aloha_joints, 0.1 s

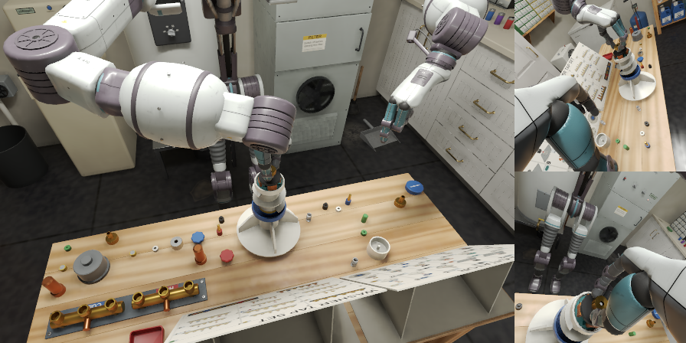R joints 91 28 -93 91 121 -85 -93, 557 6 291, 1 0 -100, -90 45 -1, 19, tips 21 39 153, 34 77 155, 9 80 154. L joints 57 81 -54 116 101 -56 -31, 527 360 330, 0 0 -100, -53 85 0, 56, tips 21 -6 153, 21 -110 155, 9 -54 92. Torso joints 565. Camera 1079 -138 835, -68 15 -72, 23 97 -2
[0.989, 1.422, -0.940, 2.029, 1.768, -0.974, -0.541, 0.47, 0.021, -0.006, 0.153, 0.021, -0.110, 0.155, 0.009, -0.054, 0.092, 1.582, 0.487, -1.620, 1.590, 2.104, -1.486, -1.632, 0.16, 0.021, 0.039, 0.153, 0.034, 0.077, 0.155, 0.009, 0.080, 0.154, 0.565]

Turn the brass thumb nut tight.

[0.986, 1.421, -0.942, 2.026, 1.768, -0.975, -0.543, 0.47, 0.021, -0.005, 0.153, 0.021, -0.110, 0.155, 0.009, -0.054, 0.093, 1.570, 0.605, -1.618, 1.711, 2.059, -1.199, -1.252, 0.04, 0.023, 0.054, 0.148, 0.032, 0.069, 0.152, 0.009, 0.073, 0.151, 0.566]
